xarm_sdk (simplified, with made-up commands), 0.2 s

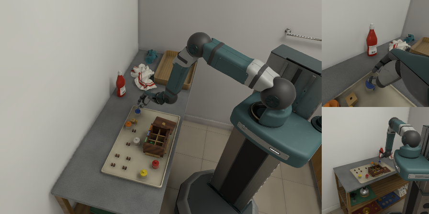R 200 -606 89, 54 -33 -77, -49 -87 3, 6, tips 15 31 124, 15 62 125, 7 44 74. Base. Camera 810 160 1047, -51 -49 -70, -74 67 6
arm.set_servo_cartesian([200.4, -605.6, 89.0, 178.1, -39.2, -28.3])
arm.set_gripper_position(55)
arm.move_thumb(14.9, 31.4, 124.4)
arm.move_index(15.4, 61.7, 125.0)
arm.move_middle(6.6, 43.7, 74.5)
base.move(0.0, 0.0, 0.0)

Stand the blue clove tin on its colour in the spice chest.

arm.set_servo_cartesian([200.8, -606.1, 86.4, 178.2, -39.2, -28.4])
arm.set_gripper_position(94)
arm.move_thumb(14.9, 28.4, 124.4)
arm.move_index(15.4, 65.7, 125.0)
arm.move_middle(6.6, 43.7, 74.6)
